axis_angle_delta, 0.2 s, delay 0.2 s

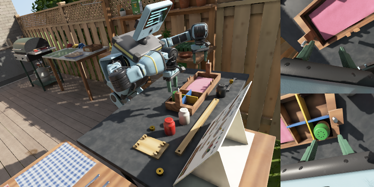R 468 -178 935, 1 0 -100, 0 -100 0, 58. L 478 209 969, 0 1 -100, -71 -70 0, 70. Base. Camera 966 -983 1425, -61 64 -47, 77 62 -17

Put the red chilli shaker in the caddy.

right position: -0.6 -6.2 1.4; rotation: -0.06 0.05 1.00 0.5; gripper: 6.1
left position: 0.0 0.0 0.0
base: 0.0 0.0 0.0
